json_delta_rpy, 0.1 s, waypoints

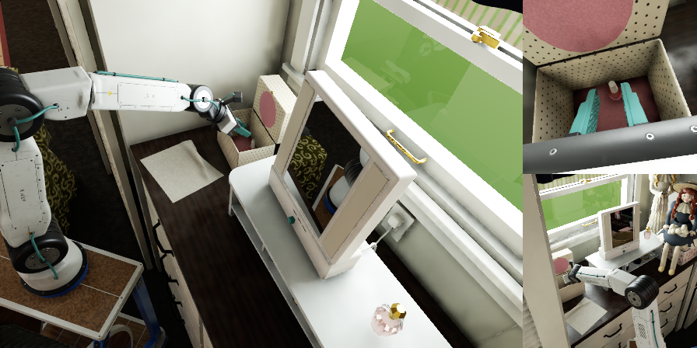R 744 -452 1154, 46 -56 -69, -77 -63 0, 30. Camera -75 -657 1895, 66 10 -75, 27 -96 11

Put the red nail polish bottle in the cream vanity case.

{"arm": {"position": {"x": -17.9, "y": 26.1, "z": 40.0}, "rotation": {"roll": 0.3, "pitch": 0.4, "yaw": 0.0}}}
